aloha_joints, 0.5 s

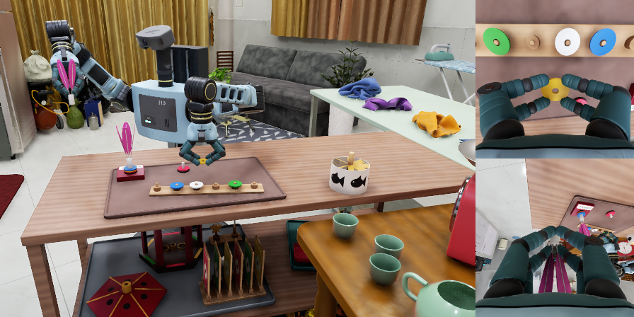R joints 140 16 -109 65 -41 70 83, 538 21 1082, 36 50 -79, -82 58 0, 0, tips 19 -5 130, 19 8 130, -19 10 132, -19 -11 132. L joints 138 64 -124 74 -74 104 -51, 475 469 904, 1 1 -100, 54 -84 0, 14, tips 19 16 109, 19 -15 108, -19 -14 109, -19 16 108. Torso joints 459. Base. Camera 1309 1039 1332, -81 -44 -37, -48 88 0
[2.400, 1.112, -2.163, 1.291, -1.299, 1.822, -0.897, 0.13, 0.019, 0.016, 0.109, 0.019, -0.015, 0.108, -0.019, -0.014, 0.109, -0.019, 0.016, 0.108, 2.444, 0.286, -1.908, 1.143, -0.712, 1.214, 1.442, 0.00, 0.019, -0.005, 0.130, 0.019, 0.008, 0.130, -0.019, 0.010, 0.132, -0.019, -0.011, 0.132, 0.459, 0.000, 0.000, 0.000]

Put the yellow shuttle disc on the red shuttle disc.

[2.507, 1.200, -2.128, 1.761, -1.202, 1.835, -0.485, 0.00, 0.019, 0.015, 0.108, 0.019, -0.012, 0.107, -0.019, -0.011, 0.107, -0.019, 0.013, 0.107, 2.443, 0.285, -1.909, 1.144, -0.713, 1.212, 1.443, 0.00, 0.019, -0.002, 0.129, 0.019, 0.005, 0.129, -0.019, 0.002, 0.129, -0.019, -0.002, 0.129, 0.459, 0.000, 0.000, 0.000]
